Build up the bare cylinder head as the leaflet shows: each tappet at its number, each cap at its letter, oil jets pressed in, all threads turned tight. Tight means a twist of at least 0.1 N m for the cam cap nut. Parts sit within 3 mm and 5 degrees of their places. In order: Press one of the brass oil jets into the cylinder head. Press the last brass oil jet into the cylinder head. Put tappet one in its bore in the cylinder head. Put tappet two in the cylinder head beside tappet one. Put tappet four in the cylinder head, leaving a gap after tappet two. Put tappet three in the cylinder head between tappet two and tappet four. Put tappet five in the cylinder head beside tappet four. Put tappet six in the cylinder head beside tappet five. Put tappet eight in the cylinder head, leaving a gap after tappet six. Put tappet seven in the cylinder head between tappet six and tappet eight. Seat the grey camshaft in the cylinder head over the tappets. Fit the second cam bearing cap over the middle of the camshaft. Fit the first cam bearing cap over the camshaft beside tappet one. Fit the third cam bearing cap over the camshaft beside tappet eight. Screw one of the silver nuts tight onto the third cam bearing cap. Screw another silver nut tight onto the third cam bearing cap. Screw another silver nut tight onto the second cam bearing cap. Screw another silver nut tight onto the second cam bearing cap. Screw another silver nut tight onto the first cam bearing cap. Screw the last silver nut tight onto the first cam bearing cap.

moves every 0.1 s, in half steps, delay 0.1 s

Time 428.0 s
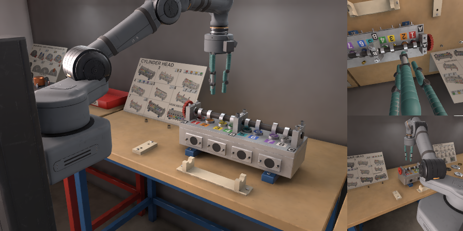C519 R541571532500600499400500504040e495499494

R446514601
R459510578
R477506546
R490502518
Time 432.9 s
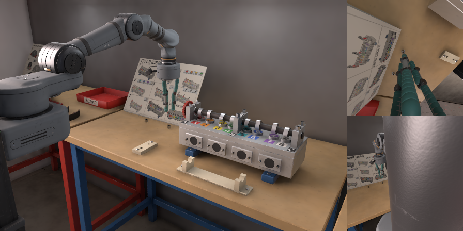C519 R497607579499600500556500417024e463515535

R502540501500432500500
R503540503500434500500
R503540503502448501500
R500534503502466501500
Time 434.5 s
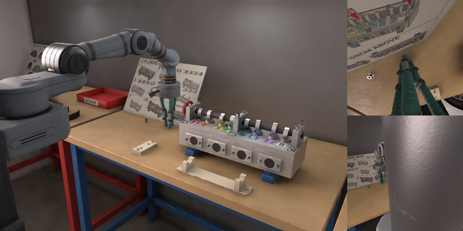C519 R497626580499600501596501471013e466528536

hold
hold
hold
R500492500
R503478497500496500500
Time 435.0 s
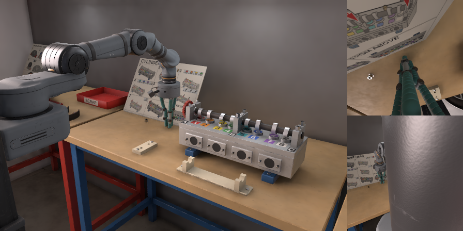C519 R497626580499600501595501470012e466528536

R513454482500476500500
R526436464499452502500
R534426450499436502500
R540424444499428502500
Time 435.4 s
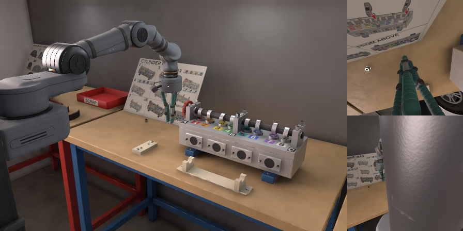C519 R500617577499600501599501488012e468519533

R541424443499426502500
R541424443496424502500
R541424443496424502500
R538426443499424502500
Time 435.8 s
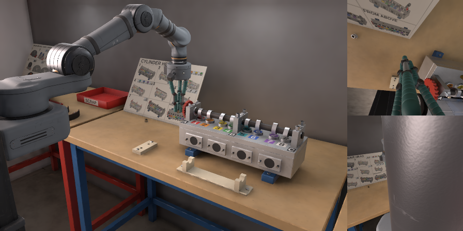C519 R509601565499600501591501542012e473506523

R541426443499424502500
R542428441499424502500
R542434441499426502500
R542446441499430502500
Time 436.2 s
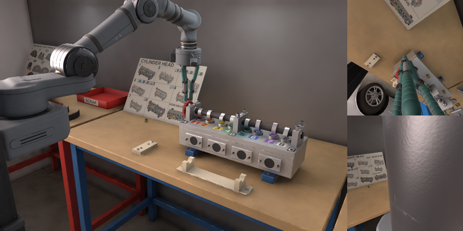C519 R518584553498600500553501585012e478498513

R536480452499446502500
R526512467497464500500
R514518483498482499500
R504508495
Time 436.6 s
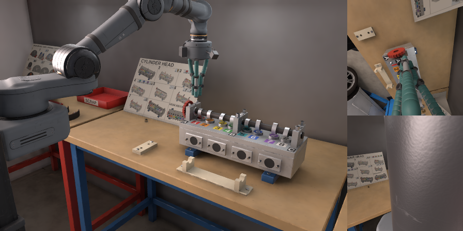C519 R525579543498600499515501599012e482497506

hold
R498500499500500500500
hold
R500502500
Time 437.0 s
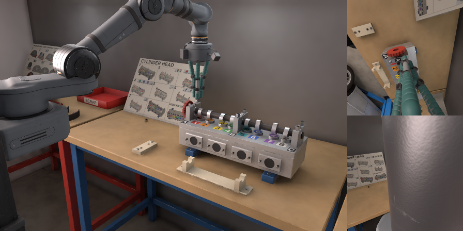C519 R526580542498600499512501599012e482497505

R499504502503500500500
R497506500
R500508500501500498500
R503510500
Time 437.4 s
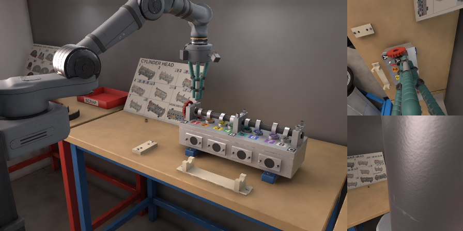C519 R525581542498600500512500599012e482496505

R500510500
hold
hold
R498502499500548500500
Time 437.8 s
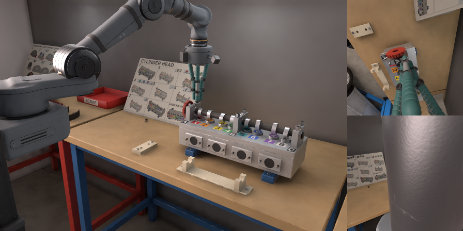C519 R526582542499600500512500599012e482496505

R498502499500598500500
R498502499500616500500
R498502499500616500500
R498502499500616500500e493502515
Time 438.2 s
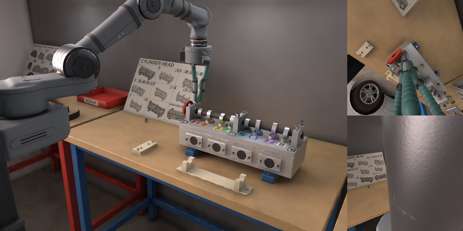C519 R526582542499600500564500577012e481496506

R498502499499616502500
R498502499500616500500
R498502499500618500500
R498502499500616500500
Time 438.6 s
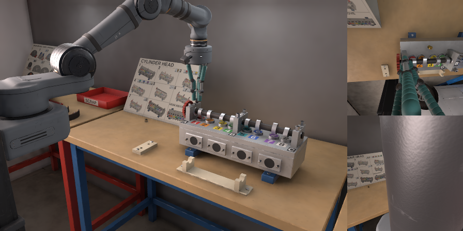C519 R526582542500600500600500500012e480496508

R498502499500616500500
R498502499500616500500
R498502499500616500500
R498502499500616500500
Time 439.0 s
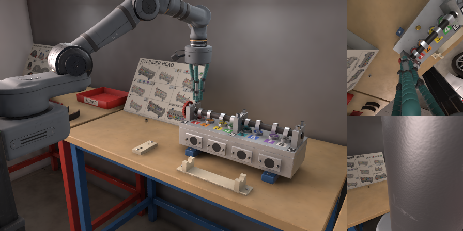C519 R526582542500600500564500423012e478497509

R498502499500616500500
R498502499500616500500
R498502499500616500500e492516509
R498502499500616500500
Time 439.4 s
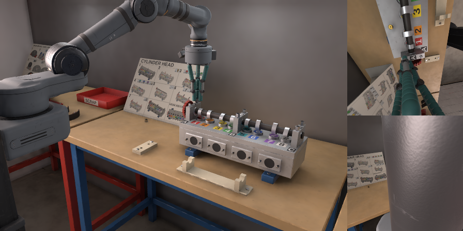C519 R526582542499600500482500402012e477499511

R498502499500618500500
R498502499500618500500
R498502499497616500500
R498502499497616500500
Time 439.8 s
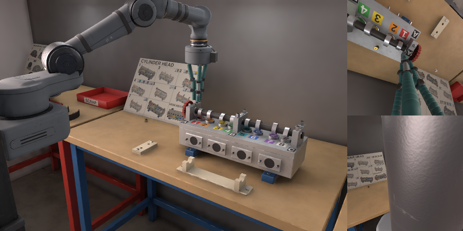C519 R526583542499600501413500451012e476502512

R498502499500616500500
R497502497500616500500e493524505
R497502497500618500500
R497502497497616500500
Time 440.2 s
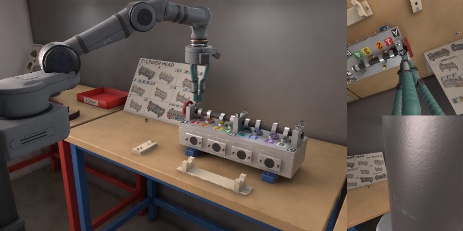C519 R526583542499600501407499536012e475506513

R498502499497608500510
R497502497499570502507
R498502499500520500500
R500500500500458500500
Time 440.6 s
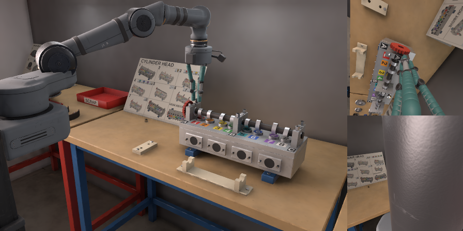C519 R526583542499600500455499589017e475510514

R500498500500410500500
R500498500500386500500
R500498500500384500500
R500498500500384500500
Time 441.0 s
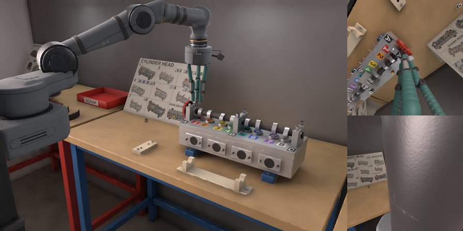C519 R526583542499600500415499553019e475507513

R502498501502384501500
R502500501502384501500
R503500500500384500500
R500500500500384500500
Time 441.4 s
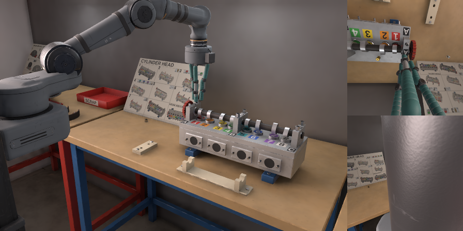C519 R526583542499600500405499469019e476503512

R499500502500386500500
R500500500502386501500
R500500500500384503500e504494493
R501500498499384502500
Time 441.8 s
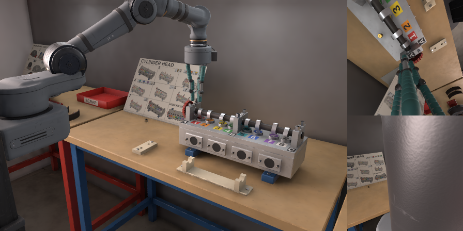C519 R526583542500600500462500407019e477499511

R499500502500384500500
R500500500502384501500
R500500500502384501500
R501500498500384500500
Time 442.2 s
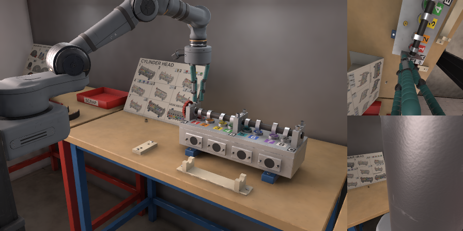C519 R526583542499600500547500412019e478497510

R500500500500384500500
R499500502499384502500
R500500500499384502500
R501500498502384501500
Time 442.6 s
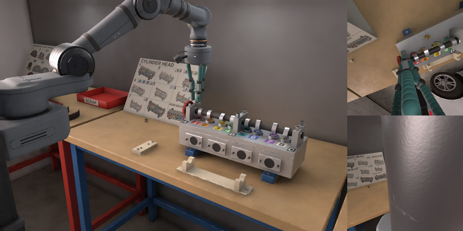C519 R526583542499600500598500480019e480496508

R500500500502384501500
R500500500500386500500
R499502502500392500500
R500502500500432500500
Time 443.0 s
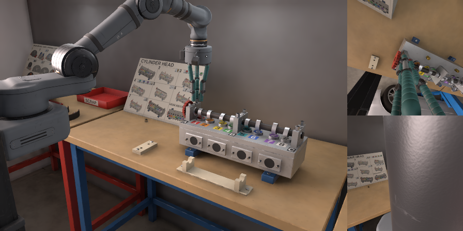C519 R526583542499600500579500562019e481496506

hold
hold
hold
R500500500500502500487
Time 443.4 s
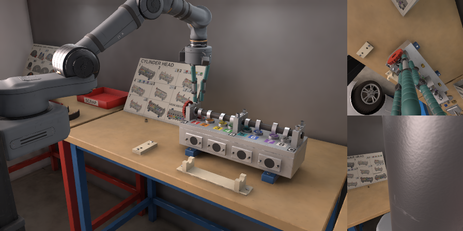C519 R526583542499600500557500582019e482496506

R500500500500512500500
R500500500500552500500
R500500500500592500500
R498500499500612500500
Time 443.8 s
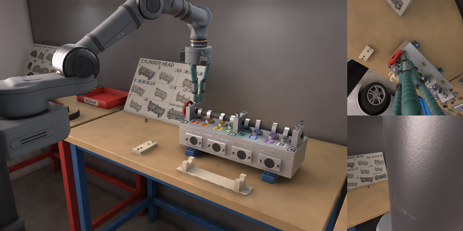C519 R526583542499600500570500571013e481496506

R498500499500614500500
R498500499500616500500
R498500499500616500500
R498500499500614500500e491508513
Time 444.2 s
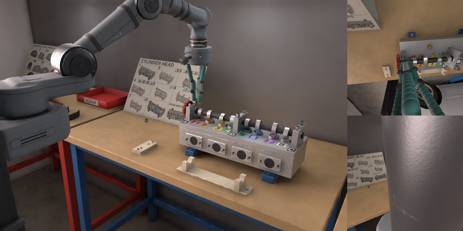C519 R526583542499600500600501494012e480496507

R498500499500614500500
R498500499500614500500
R498500499500616500500
R498500499500616500500
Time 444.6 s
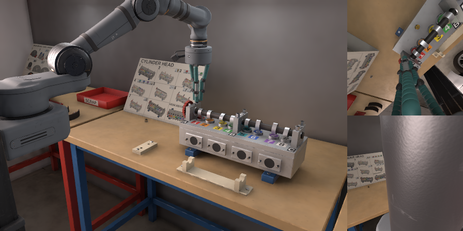C519 R526583542499600500561501421012e478497510

R498500499500616500500
R498500499500614500500
R498500499498614499500
R498500499498616499500
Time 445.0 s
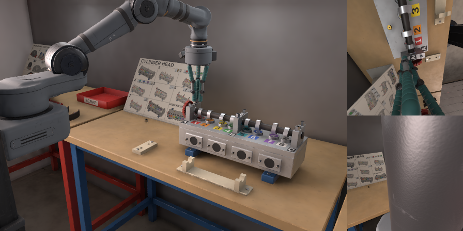C519 R526583542499600500479500402012e477499511

R498500499500616500500
R498500499500616500500
R498500499500614500500e494522508
R498500499500614500500
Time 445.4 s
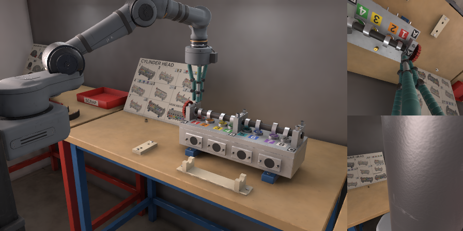C519 R526583542499600500412499453012e476502512

R498500499498614499500
R498500499498614499500
R498500499500616500500
R497500497500614500500
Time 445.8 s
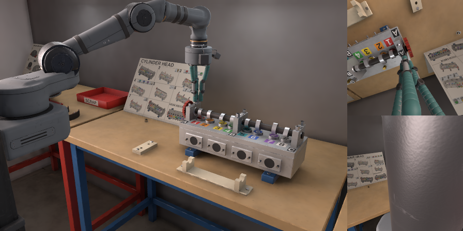C519 R526583542499600500407499537012e475506513

R497500497499606502510
R497500497499570502507
R500500500498520499500
R499500502500458500500
